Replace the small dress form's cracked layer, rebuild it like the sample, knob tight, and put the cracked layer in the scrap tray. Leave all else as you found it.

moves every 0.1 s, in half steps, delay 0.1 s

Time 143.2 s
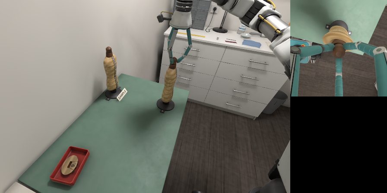C541 R539582407500600500572500570022t500483699i515508699m484510699e622533428

R502496496500642500500
R502496496500642500500
R502496496500644500500i484494495m513491495e506496498
R502496496500644500500
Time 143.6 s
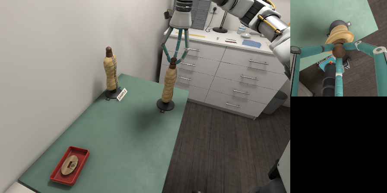C541 R539582407500600500600500496022t500483699i516508700m485510699e622534428

R500496496500644500500
R500496496500644500500
R500496496500644500500
R500496496500644500500
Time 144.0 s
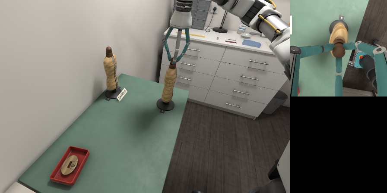C541 R539582407500600500566500425022t500483699i515508700m485510699e622533428

R500496496500644500500
R500496496500642500500e506500500
R500496496500642500500
R500496496500644500500
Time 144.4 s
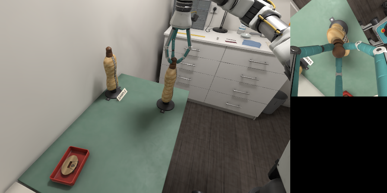C541 R539582407500600500491500400022t500483699i516508700m485509699e622533428

R500496496500644500500
R500496496500620500500t500509497i483495494
R500496496500576500500
hold
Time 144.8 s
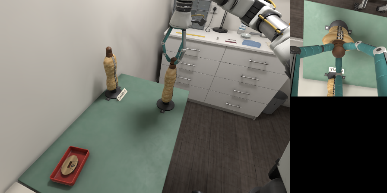C541 R539582407500600500426500433022t500483699i515508699m484509699e622533428

hold
hold
hold
Rt500507498i488496496m510494496
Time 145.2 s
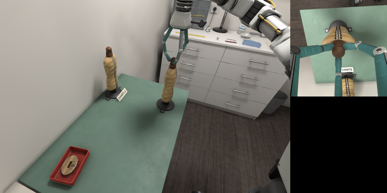C541 R539582407500600500420500440025t500481699i516508700m483509699e622533428

Rt500502499i496499499m504498499
Rt500499500i501500500m499500500
Rt500499500i501501500m499501500
Rt500499500i501501500m498501500
Rt500498500i501502500m498501500
Rt500497500i502502500m498501500
hold
Ri503501500m499501500
Ri502501500m499501500
R502496496502494500500
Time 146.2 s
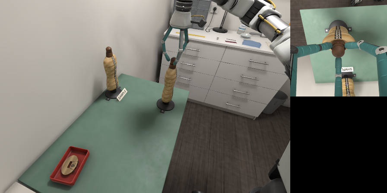C541 R539582407500600500420500440033t500477699i520511700m480511699e622533428

R502496496502458500500t500499500
R502496496500414500500e510500500
R502498498500382500500
R500498498500368500500
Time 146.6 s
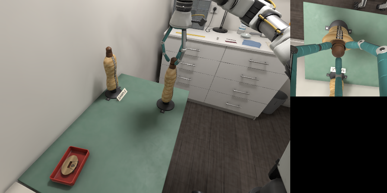C541 R539582407500600500447500415034t500476699i520512700m480511699e622533428

R500498496500362500500
R500498496500360500500
R502496496500360500500
R502496498500360502500e508500498
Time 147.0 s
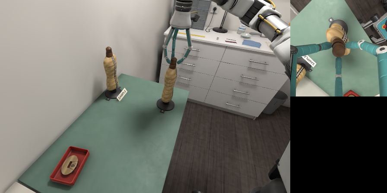C541 R539582406500600500522500403034t500476699i520512700m480511699e621533428

R502496498500362502500
R502496498500362502500
R502498496502360500500
R502498496502360500500
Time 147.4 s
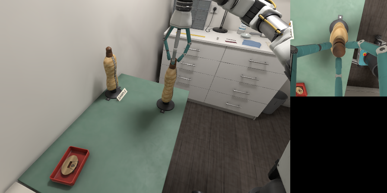C541 R539582407500600500585500447034t500476699i520512700m480511699e622533428

R502498496502360500500
R502496496500360500500
R502498498500360500500e506502500
R502498498500360500500
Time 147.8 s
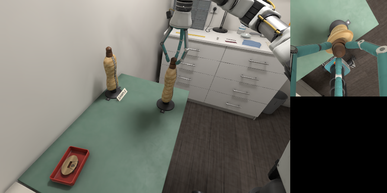C541 R539582407500600500597500523034t500476699i520512700m480511699e621534428

R502498498500362500500
R502498496500362500500
R500498496500360500500
R500498496500360500500
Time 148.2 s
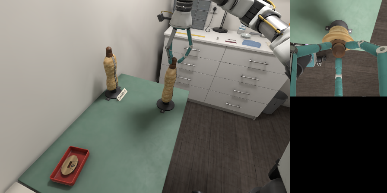C541 R539582407500600500553500585034t500476699i520512700m480511699e621534428

R500496498500360500500e506502500
R502496498500360500500
R502496498500360502500
R502498496500360500500
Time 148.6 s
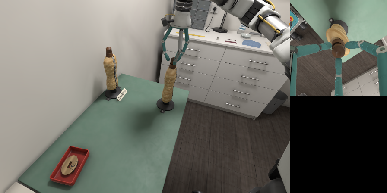C541 R539582407500600500476500597034t500476699i520512700m480511699e621534428

R502498496500362500500
R502498496500366500500e508502500
R500498498500390500500
R502498498500418500500
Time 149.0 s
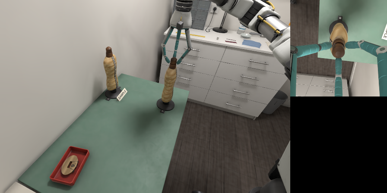C541 R539582407500600500417500555034t500476699i520512700m480511699e621534428

R502498498500452500500
hold
R502498496
Rt500502500i497498500m502499500
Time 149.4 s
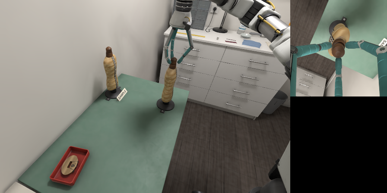C541 R539582407500600500407500537034t500476699i520512700m480511699e622534428

Rt500508500i495497500m504498500
Rt500504500
Rt500504500i495497500m504498500
Rt500501500i499500500m501500500
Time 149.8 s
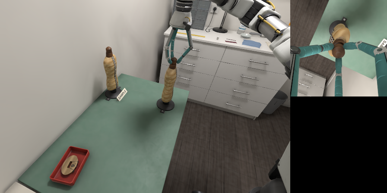C541 R539582406500600500407500537023t500482699i515509699m484510699e622534428

Rt500509497i489494495m511494496
Rt500518494i478488490m521487491
Rt500524491i471483486m529483487
R500496498502506500500
R500496498502544500500t500522492
R500496498500588500500i473484488
R502496498500620502500m526482488
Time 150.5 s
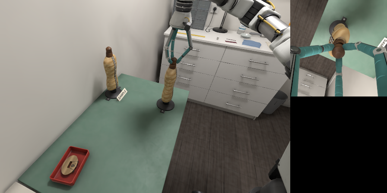C541 R539582406500600500412500548021t500483698i514507699m486510699e621534428

R502496498500634502500
R502496496500640500500i471486488m525481488e508496498
R502496496500642500500
R500496496500642500500
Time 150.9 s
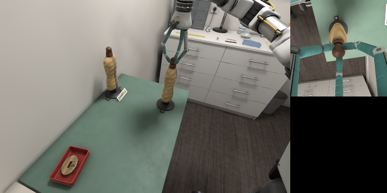C541 R539582407500600500468500595021t500483698i515507699m486510699e622534428

R502496496500642500500
R502496496500642500500i471486487m525480487
R502496496500642500500
R502496496500642500500
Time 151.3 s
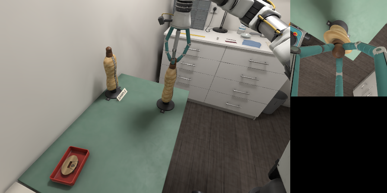C541 R539582407500600500546500589021t500483698i514507699m486510699e622534428

R502496496500642500500e508500500
R502496496500642500500
R502496496500642500500m525479487
R500496494500642500500
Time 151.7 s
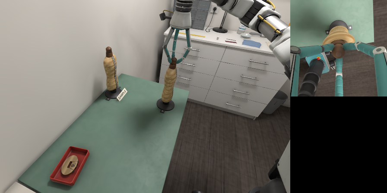C541 R539582407500600500596500529021t500483698i514508699m486510699e622533428

R500496494500642500500
R500496494500642500500e506496498
R500496494500638500500
R500494494500618500500
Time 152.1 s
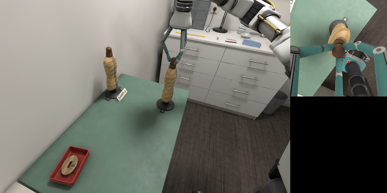C541 R539583407500600500587500451021t500483698i514508699m485509699e622533428

R500494496500592500500i471487487m524478487
R500496496500568500500
R500496496500554500500
R498494496500544500500
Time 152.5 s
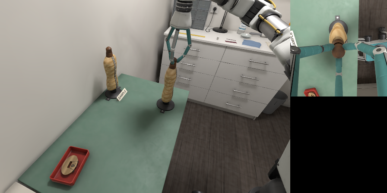C541 R539583407500600500551500414021t500483698i514508699m485509699e622533428

R498494496500540500500
R498494496502536502500
R500496496502534502500
R500496496500530502500
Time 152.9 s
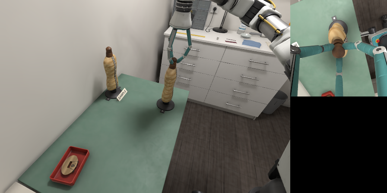C541 R539582407500600500531500405021t500483698i515506699m486510699e622533428

R500494496500526500500i469490487m522476487
R500494496500526500500
R500494496500526500500i468491487m521474487
R500496496500524500500
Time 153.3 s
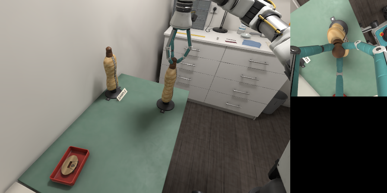C541 R539582407500600500516500401021t500483698i515506699m487511699e622533428

R500496496500522500500
R500494496500520500500i468492487m520473487
R500494496500518500500
R500494496500518502500i467493487m520472487
